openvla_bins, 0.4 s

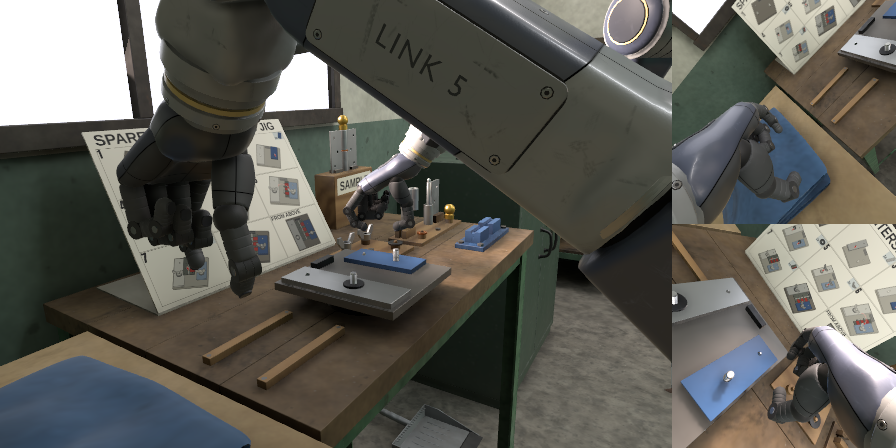R 76 15 811, 3 97 24, -98 -2 20, 27, tips 16 18 106, 16 76 108, 6 44 73, -10 42 63, -22 40 57. L -91 38 363, 4 97 25, 64 17 -75, 41, tips 15 -9 117, 15 -85 118, 6 -44 74, -10 -40 66, -21 -39 59. Base. Camera 296, -4 -97 -25

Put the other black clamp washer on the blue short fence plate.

154 129 205 128 139 130 71 128 128 128 128 128 128 128 128 128 128 127 129 128 128 129 128 128 128 128 128 128 108 128 128 128 128 128 128 128 128 128 128 128 128 128 128 128 128 128 128
